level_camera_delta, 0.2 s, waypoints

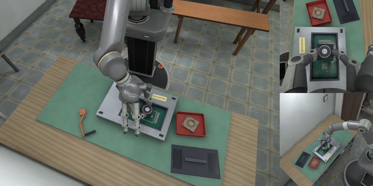R 33 694 334, 48 85 -22, -41 -1 -91, 35, tips 0 -31 176, 30 126 156, 0 27 178, -30 127 155. Camera 793, 1 86 51, 100 -1 0

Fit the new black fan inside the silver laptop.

R513509497500494499485t500515495i500500500m500475491r500500500
